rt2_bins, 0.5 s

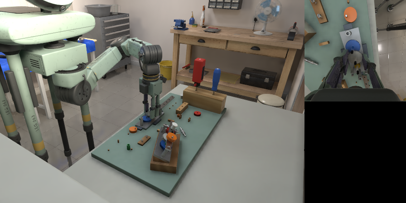R 511 151 911, 0 0 -100, -97 23 0, 37. Base. Camera 941 -519 1384, -47 75 -47, 84 54 1

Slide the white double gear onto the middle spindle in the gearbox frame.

0 128 128 128 128 128 128 154 128 128 128
